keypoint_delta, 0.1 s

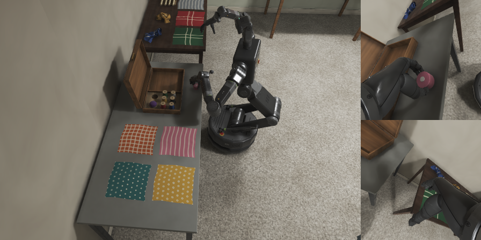R 230 1294 2046, -1 100 -1, -99 0 17, 96, tips 15 -12 123, 21 106 124, 4 106 125, -13 107 122, -28 104 102. L 110 1502 1569, 0 100 0, 58 0 -82, 42, tips 15 -18 124, 24 -76 125, 6 -74 125, -10 -40 60, -21 -40 55. Base. Camera 2336, -1 78 62, 100 2 0

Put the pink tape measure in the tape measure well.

R500500500500500500500500500 L500499500491500511508500487t501485498i499508499m500506498r500500498l500500499
